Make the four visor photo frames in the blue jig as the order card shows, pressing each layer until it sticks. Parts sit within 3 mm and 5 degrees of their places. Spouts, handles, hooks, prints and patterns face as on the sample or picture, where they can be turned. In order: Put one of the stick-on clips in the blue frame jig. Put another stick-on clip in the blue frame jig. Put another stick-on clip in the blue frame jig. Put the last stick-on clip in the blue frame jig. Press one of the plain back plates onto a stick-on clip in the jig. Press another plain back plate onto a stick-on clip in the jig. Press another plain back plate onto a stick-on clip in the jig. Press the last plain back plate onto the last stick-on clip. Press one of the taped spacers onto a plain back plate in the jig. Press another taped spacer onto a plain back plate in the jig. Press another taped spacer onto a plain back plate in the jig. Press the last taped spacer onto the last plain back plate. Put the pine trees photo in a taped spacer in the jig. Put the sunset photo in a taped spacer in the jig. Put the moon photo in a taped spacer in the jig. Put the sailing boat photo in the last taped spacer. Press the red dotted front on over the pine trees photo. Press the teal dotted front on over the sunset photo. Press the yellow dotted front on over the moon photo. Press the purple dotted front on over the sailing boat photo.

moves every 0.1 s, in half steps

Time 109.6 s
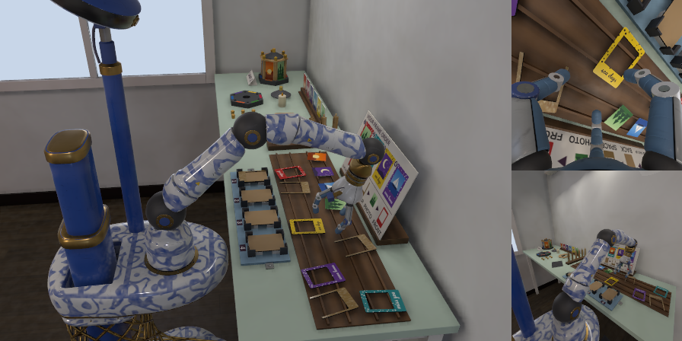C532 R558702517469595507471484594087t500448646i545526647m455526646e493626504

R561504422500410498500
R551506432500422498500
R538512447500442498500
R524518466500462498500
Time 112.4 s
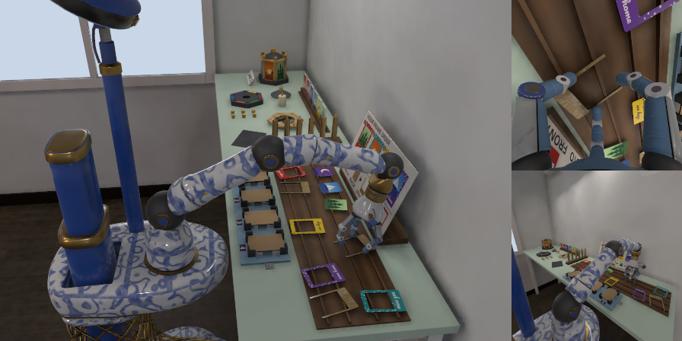C532 R570711502471595489426485565067t500458647i534520646m463522647e505641500

hold
R495502497m507494498
R495494497
R494484499
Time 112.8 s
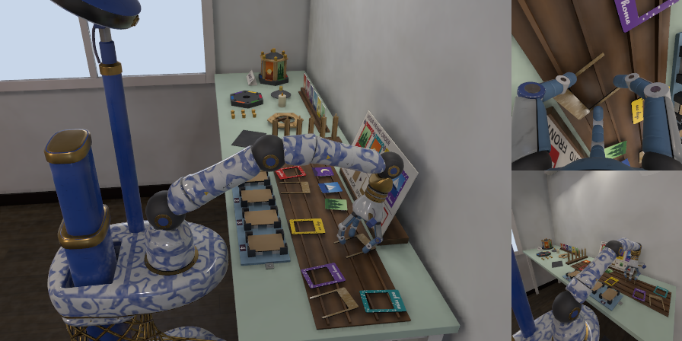C532 R569710502471595489426485565063t500458647i531518645m465523646e505640500

R489468504500508500500
R482460512500520500500
R470466523500538500500
R456478534500556500500
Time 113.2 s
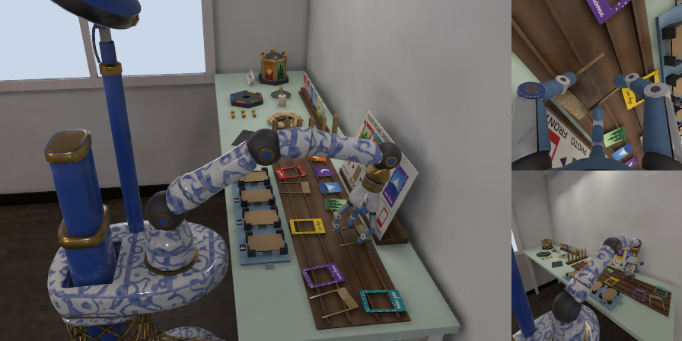C532 R565703506470595495440485579063t500458647i531518645m465523646e502636501

R442490547502576500500
R432496557502590500500
R429500560502596502500
R427500562502598502500
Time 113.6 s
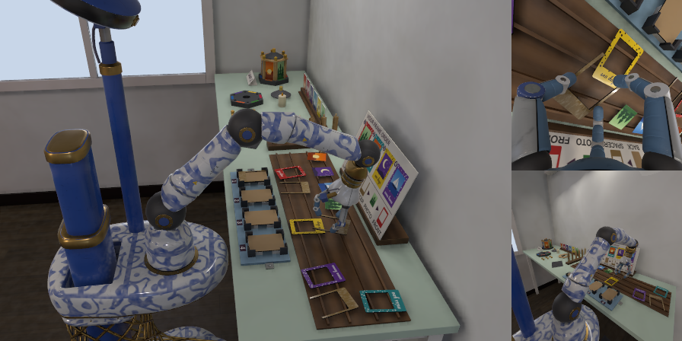C532 R552702519473595515499485599063t500458647i531518645m465523646e490623502

R429500560502598502500
R431498559502598502500
R431500559500596502500
R430500558500598502500
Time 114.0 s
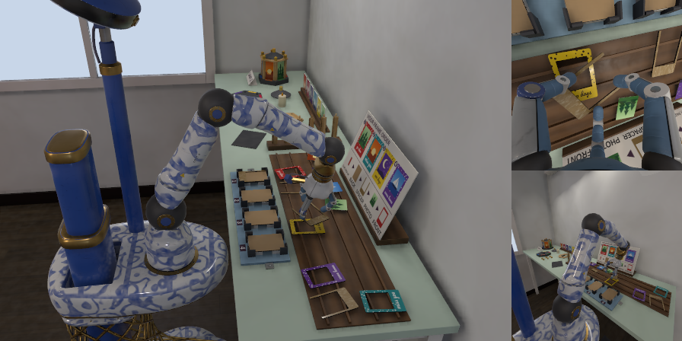C532 R538702533489595529563484576063t500458647i531518645m465523646e472610504

R430500558500598502500
R430500556502596502500
R428500556502596500500
R430500554500596500500
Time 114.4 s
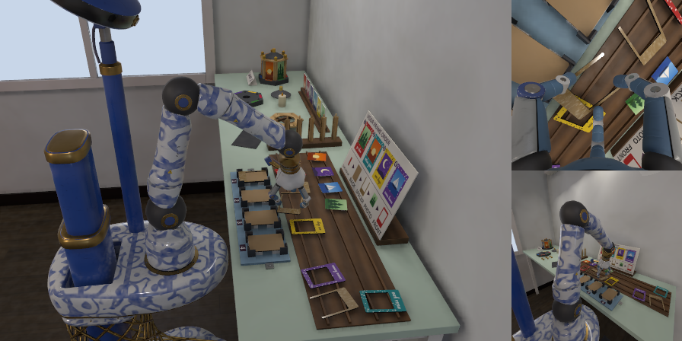C532 R525702545511595530597483518063t500458647i531518645m465523646e450603504

R433500551500592502500
R437502548502588502500
R438502546502586502500
R440500543500582502500
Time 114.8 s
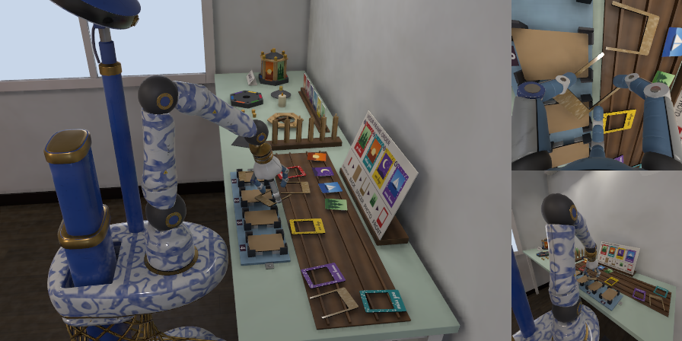C532 R512702556526595519589484457063t500458647i531518645m465523646e437601500

R444500543500578502500
R447502538500572500500
R454504532500562500500
R468510521500546500500
